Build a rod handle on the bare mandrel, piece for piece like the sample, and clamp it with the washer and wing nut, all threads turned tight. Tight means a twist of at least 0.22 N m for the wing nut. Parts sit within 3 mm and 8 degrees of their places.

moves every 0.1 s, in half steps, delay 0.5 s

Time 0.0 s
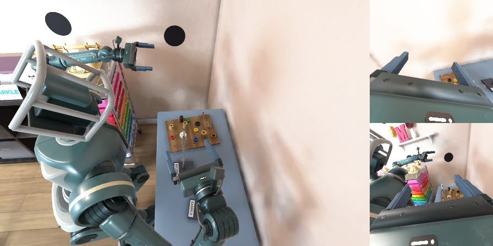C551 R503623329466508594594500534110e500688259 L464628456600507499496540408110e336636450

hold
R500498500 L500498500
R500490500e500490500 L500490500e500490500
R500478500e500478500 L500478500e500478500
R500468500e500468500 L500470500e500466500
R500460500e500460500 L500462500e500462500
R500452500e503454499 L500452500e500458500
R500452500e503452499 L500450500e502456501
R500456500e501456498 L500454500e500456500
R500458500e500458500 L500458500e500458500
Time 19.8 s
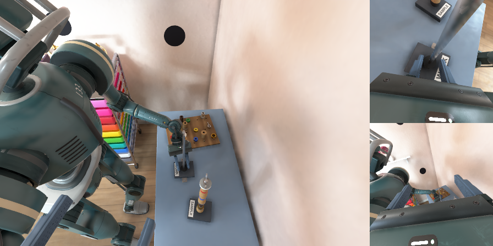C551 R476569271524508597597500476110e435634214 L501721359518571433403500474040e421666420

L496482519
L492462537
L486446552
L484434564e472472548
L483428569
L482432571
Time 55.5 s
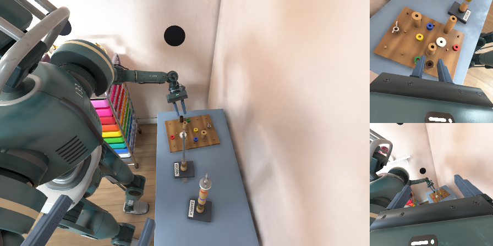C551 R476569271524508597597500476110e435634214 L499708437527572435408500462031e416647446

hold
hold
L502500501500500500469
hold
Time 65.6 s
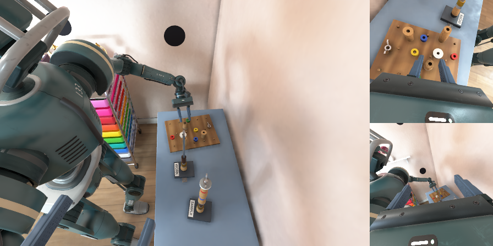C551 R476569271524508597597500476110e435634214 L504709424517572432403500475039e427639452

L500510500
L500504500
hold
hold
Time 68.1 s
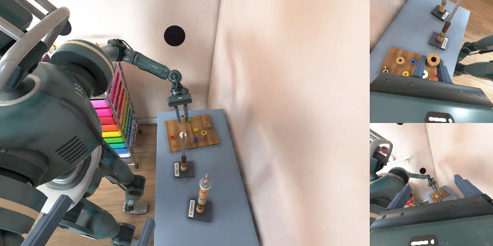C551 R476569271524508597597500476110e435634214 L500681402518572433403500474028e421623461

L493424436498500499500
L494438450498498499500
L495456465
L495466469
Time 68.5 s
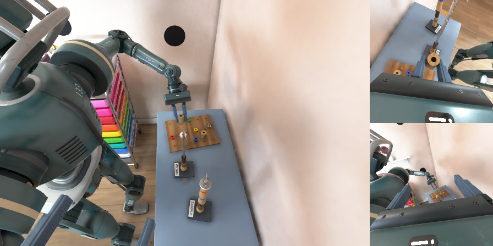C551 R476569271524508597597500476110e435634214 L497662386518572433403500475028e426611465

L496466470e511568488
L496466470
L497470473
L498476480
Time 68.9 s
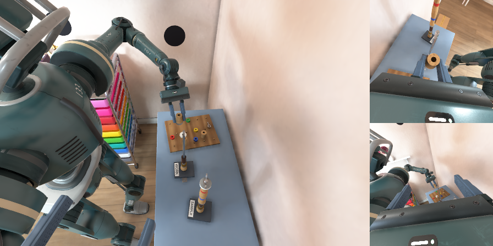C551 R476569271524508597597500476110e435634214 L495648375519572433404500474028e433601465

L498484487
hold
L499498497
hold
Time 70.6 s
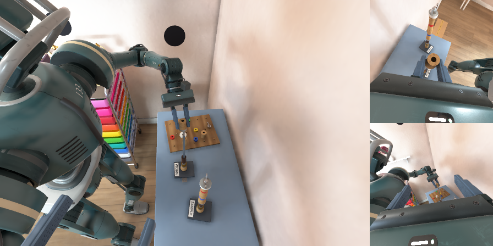C551 R476569271524508597597500476110e435634214 L500639360518572433404500474028e448626455

L500504500
hold
hold
L500526500
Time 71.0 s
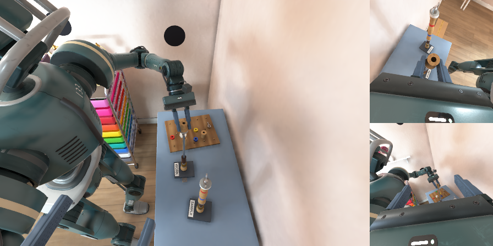C551 R476569271524508597597500476110e435634214 L501642359518572433404500474028e449628453

L500556500
L500582500
L500598500
L500604500501500498500
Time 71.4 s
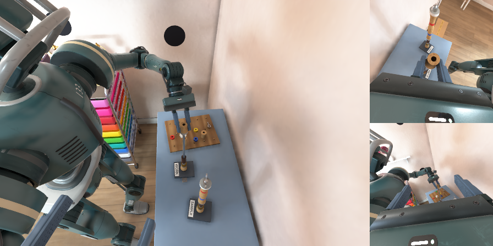C551 R476569271524508597597500476110e435634214 L501643359518572433404500474028e449628453

L499606502
L499604502
L499598502
L500576500502500501500
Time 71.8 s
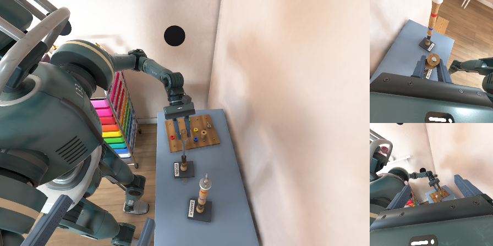C551 R476569271524508597597500476110e435634214 L501656359518571432404499474028e445631453

L500550500
L500528500
L500516500
hold
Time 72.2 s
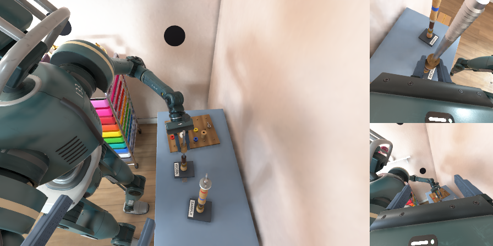C551 R476569271524508597597500476110e435634214 L501680359519571432404500474028e439638451

hold
L500500500
hold
L500500500500500500510
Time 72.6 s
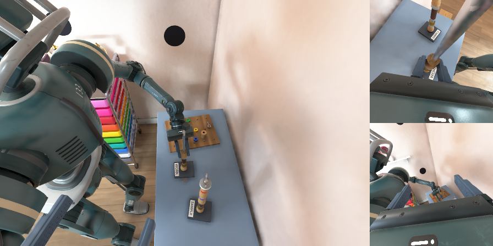C551 R476569271524508597597500476110e435634214 L501690359518572433404500474028e438642448

hold
hold
hold
hold
hold
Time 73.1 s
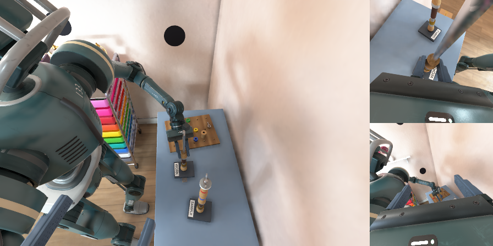C551 R476569271524508597597500476110e435634214 L501690359518572433404500474028e437642448

L493500524
L489500551
L496506574498494499500
L508514586497488498500
L529524586497484498500
L544530583497478498500
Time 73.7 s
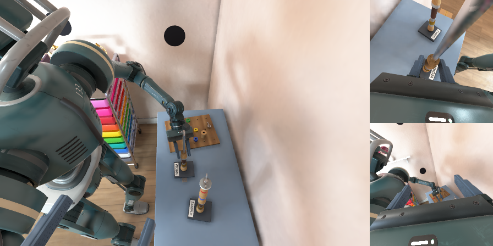C551 R476569271524508597597500476110e435634214 L501690361518572433404500474038e437641449

L551534580495476497500
L551534580495474497496
L548536576495474497500
L543540569495476497500
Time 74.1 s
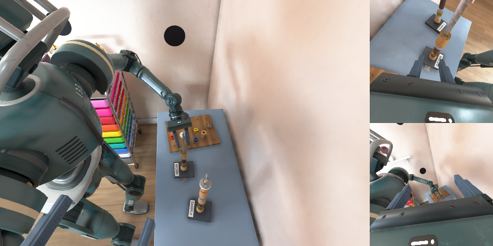C551 R476569271524508597597500476110e435634214 L503693378524570433406500466038e431632456

L530542548497484498500
L515540525
L506528510
L501514503
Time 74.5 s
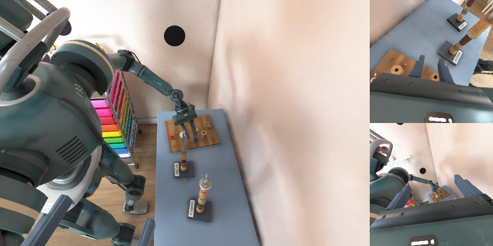C551 R476569271524508597597500476110e435634214 L514700396538567436414500449034e429634455

L500506500
hold
hold
hold
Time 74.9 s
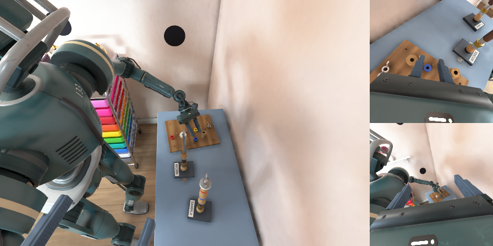C551 R476569271524508597597500476110e435634214 L519708403543565437418500443034e428640451

L500522500
L500544500
L499548497
L499540497
L498526499
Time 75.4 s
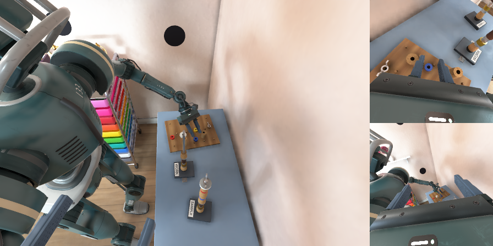C551 R476569271524508597597500476110e435634214 L519709403543565438418500443034e429641451

L500512500
L502504501
hold
hold
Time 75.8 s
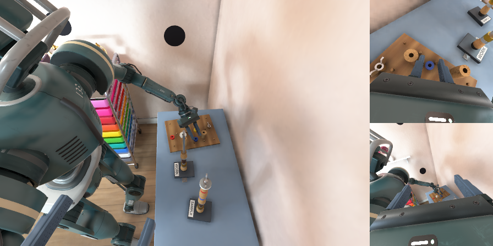C551 R476569271524508597597500476110e435634214 L519717403543565438418500443034e429647446

L500500500500500500466
hold
hold
hold
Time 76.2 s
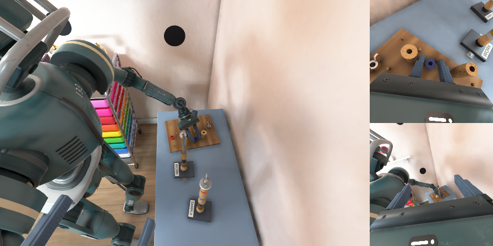C551 R476569271524508597597500476110e435634214 L519720403544565438418500443034e430648445

hold
hold
L500474500
L500446500e491470527
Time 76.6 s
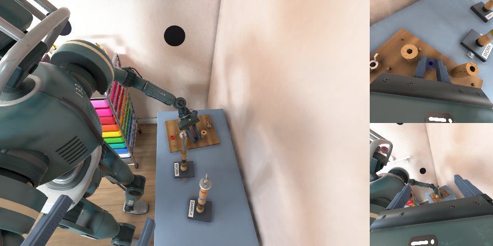C551 R476569271524508597597500476110e435634214 L519720403544565438418500443024e430648445

L496424491500502500500e490454538
L490410481500506500500e494444543
L486406469500510500500
L480408458499512502500
L478410455499512502500
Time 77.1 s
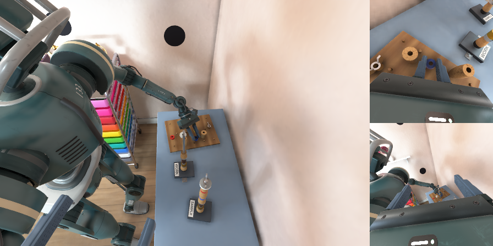C551 R476569271524508597597500476110e435634214 L519716403544565438418500443023e429647446

L478412455498512499500
L478412455498514499500
L478410455498514499500
L478408455498514499500
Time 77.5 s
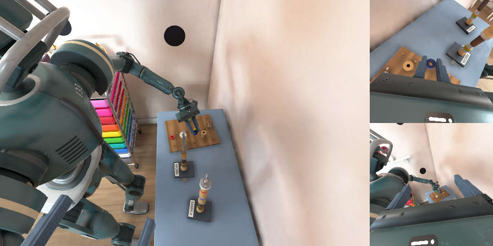C551 R476569271524508597597500476110e435634214 L516694396539566436415500448023e429631457

L478410455499514502500
L478412455499512502500
L478412455498512499500
L478412455498512499500
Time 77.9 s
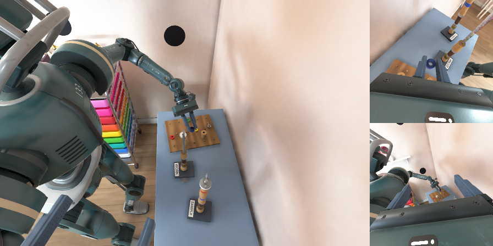C551 R476569271524508597597500476110e435634214 L511677387534566432410500456023e430621461

L479414456500512500500
L484436468500510500500
L490458478497508501500
L494476487
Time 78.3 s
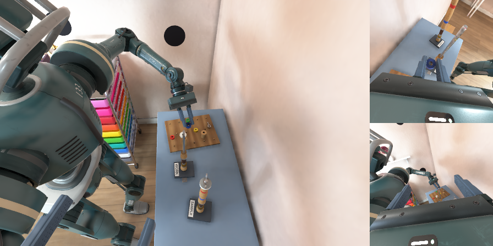C551 R476569271524508597597500476110e435634214 L505657377527566429407500464023e433611464

L498486492500502500500
hold
hold
L500500500
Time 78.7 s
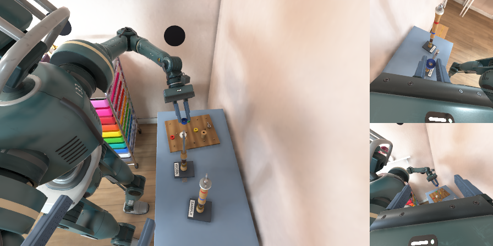C551 R476569271524508597597500476110e435634214 L501641369521566428404500472023e437610463

hold
hold
L502500489
L502500476
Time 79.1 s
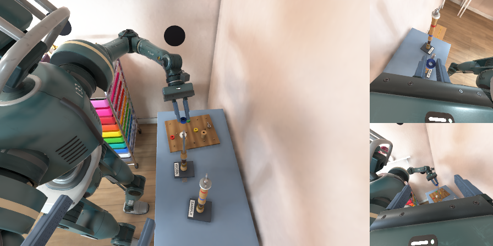C551 R476569271524508597597500476110e435634214 L500639368520566427404500474023e438612462

L501500466
L502500464
L503502471
L502504480
L500506488
L500508496
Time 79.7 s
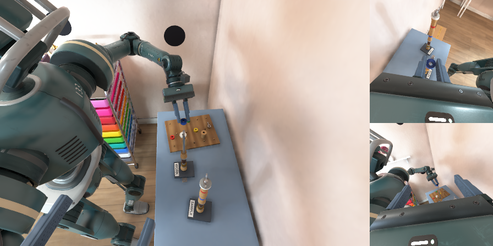C551 R476569271524508597597500476110e435634214 L500639365520566427404500474023e440616461

L500512500
L499516502
hold
L500504500
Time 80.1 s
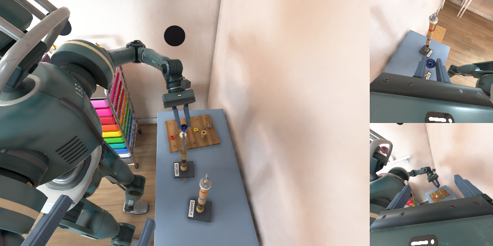C551 R476569271524508597597500476110e435634214 L501639359520566427404500474023e446623457

hold
hold
L500526500
L500558500
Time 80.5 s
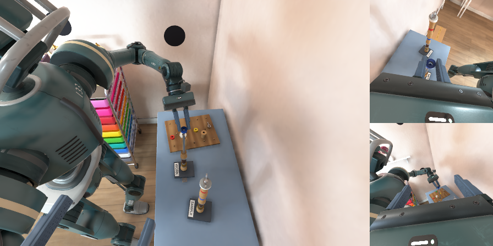C551 R476569271524508597597500476110e435634214 L501642359520565427404500474023e445624457

L500584500
L500598500
L500604500
L499600502
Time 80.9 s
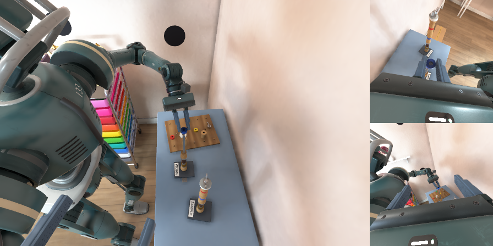C551 R476569271524508597597500476110e435634214 L501644359520566427404500474023e444625457

L499578502
L500552500
L500530500
L500516500
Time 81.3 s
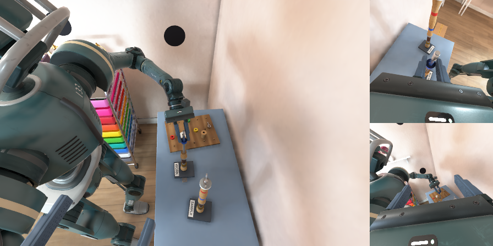C551 R476569271524508597597500476110e435634214 L501662358520565427404500474023e441629455

hold
L500502500
L500500500
hold
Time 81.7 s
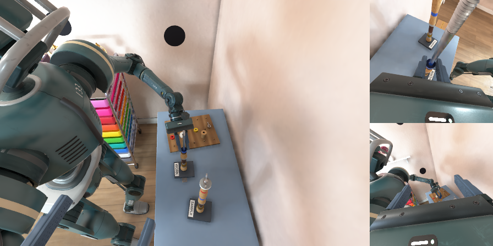C551 R476569271524508597597500476110e435634214 L501677359520565427404500473023e438635453

L500498500500500500510
hold
hold
hold
hold
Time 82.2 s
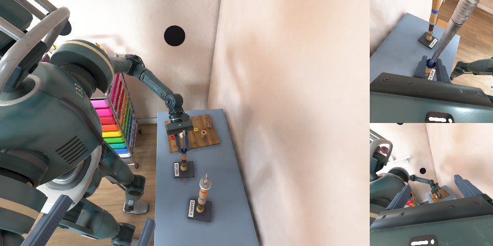C551 R476569271524508597597500476110e435634214 L501679359520565427404500473023e438636452

hold
L494500527
L487504555502500501500
L488516576508500502500
L495532589516500505506
L504550593524500507500
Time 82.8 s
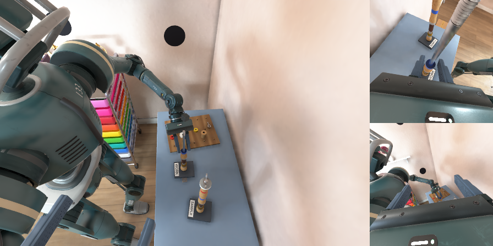C551 R476569271524508597597500476110e435634214 L501678359520565427404500473033e438636452

L513562589530500508500
L515564578533500510500
L512562567532500509500
L508556546520500505500
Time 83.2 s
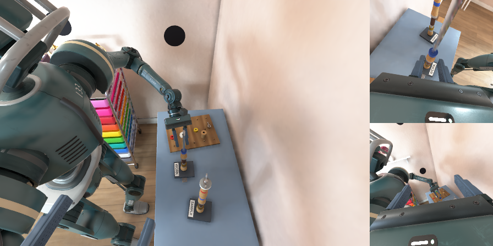C551 R476569271524508597597500476110e435634214 L499680369520567429404500473033e434628458

L504548525
L502532513
L501516503
hold
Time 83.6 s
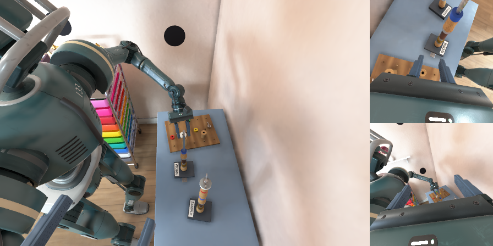C551 R476569271524508597597500476110e435634214 L502694390514583447404500473039e435625459

L500500500
hold
L500500500
L500502500
